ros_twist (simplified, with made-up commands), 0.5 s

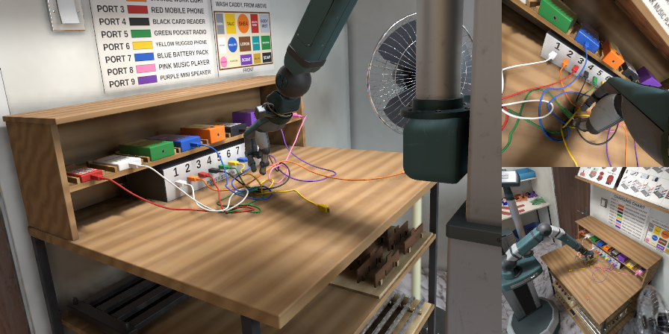R 166 649 846, -7 2 -100, 29 96 0, 9, tips 15 29 125, 16 64 125, 6 43 74. Base. Camera -647 7 1117, 75 61 -25, 61 -79 -8

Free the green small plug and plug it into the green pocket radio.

twist: {linear: {x: -0.032, y: 0.044, z: -0.049}, angular: {x: -0.02, y: -0.07, z: 0.16}}
gripper: {position: 0.000}
thumb: {thumb_x: 0.001, thumb_y: 0.020, thumb_z: -0.005}
index: {index_x: 0.002, index_y: -0.019, index_z: -0.004}
middle: {middle_x: 0.000, middle_y: 0.000, middle_z: -0.004}
cmd_vel: {linear: {x: 0.000, y: 0.000}, angular: {z: 0.000}}
